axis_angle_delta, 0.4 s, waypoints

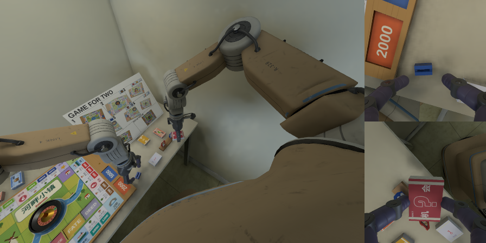R 401 -187 106, 0 0 -100, -95 32 0, 39, tips 0 -28 146, 0 27 146. L 343 64 53, 0 0 -100, 74 -67 0, 44, tips 0 31 146, 0 -30 147. Base. Camera 87 -39 641, 55 -31 -78, -49 -87 0

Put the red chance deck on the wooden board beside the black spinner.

right position: -0.6 0.5 0.0; rotation: 0.06 0.10 0.99 5.4; gripper: 2.4; thumb: 0.0 1.1 -0.3; index: 0.0 -1.7 -0.5
left position: 0.1 0.0 0.0; rotation: -0.01 -0.27 -0.96 0.3; thumb: 0.0 0.1 0.0; index: 0.0 0.0 -0.1
base: 0.0 0.0 0.1
